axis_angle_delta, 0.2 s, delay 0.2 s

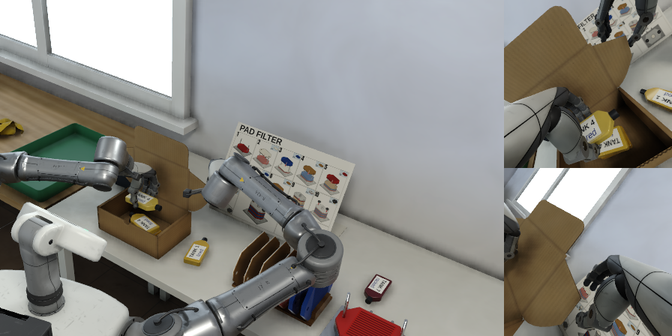R 730 -111 194, 52 15 -84, 81 24 54, 50, tips 13 18 134, 25 84 136, 6 84 135, -11 85 131. L 662 91 128, 0 0 -100, -96 27 0, 47, tips 13 -18 134, 25 -81 135, 7 -82 135, -11 -82 131. Base. Camera -643 -567 1152, 82 21 -53, 29 -95 8

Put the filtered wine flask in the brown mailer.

right position: 0.0 0.0 0.0; gripper: 4.9; thumb: 0.0 0.0 0.0; index: 0.0 -0.1 0.0; middle: 0.1 0.0 0.0; ring: 0.0 0.0 0.0
left position: 0.1 0.0 -0.8; gripper: 3.2; thumb: 0.1 -2.3 -0.5; index: -0.1 1.3 -0.2; middle: 0.0 0.6 -0.1; ring: 0.0 0.3 -0.1
base: 0.0 0.0 0.0
